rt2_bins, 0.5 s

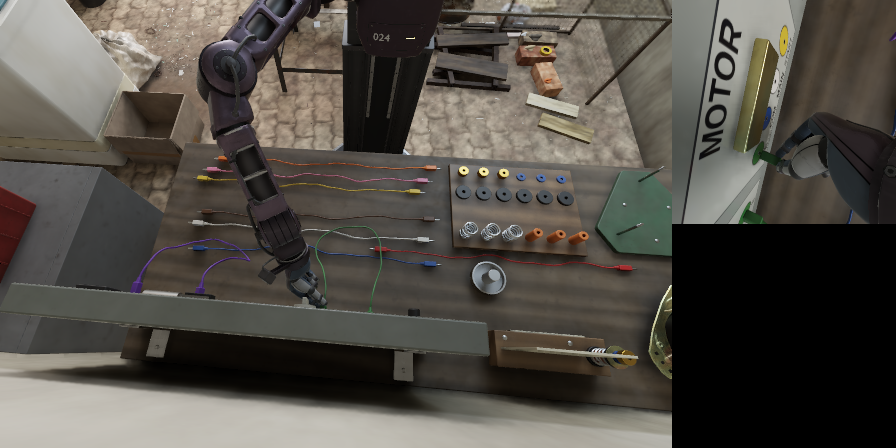R 674 -123 70, 57 71 -41, 0 -50 -86, 0, tips 5 34 104, 14 48 106, 6 37 55, -8 35 49, -18 34 45. Base. Camera 750 -63 739, -36 -6 -93, -9 100 -3

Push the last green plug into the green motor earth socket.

0 118 129 123 128 128 128 226 129 113 129 126 140 130 128 128 133 128 127 132 128 127 131 128 128 128
